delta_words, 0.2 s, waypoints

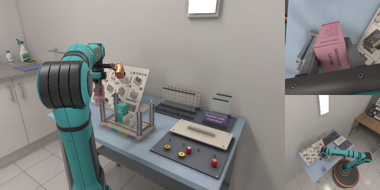R -248 384 1017, -1 100 0, 4 0 100, 43. Base. Camera 1377, 0 37 93, 100 1 0

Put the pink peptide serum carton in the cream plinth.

R right 56 up 17 near 32 cw 19 tipright 1 close 10 B500500500
